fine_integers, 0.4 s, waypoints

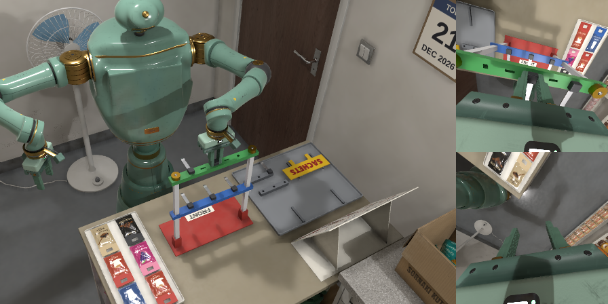R 398 -411 352, 1 0 -100, 87 -49 0, 55. L 523 128 398, 3 0 -100, 16 -99 1, 19. Base. Camera 1556 -291 1543, -65 29 -70, 35 94 7
39848,-41087,35180,27148,15787,102,5499,52260,12839,39755,31245,2586,540,1874,0,0,0

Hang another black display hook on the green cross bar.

39856,-41055,35182,27145,15786,98,5499,52241,12891,39709,31243,2591,538,3261,4,-19,3
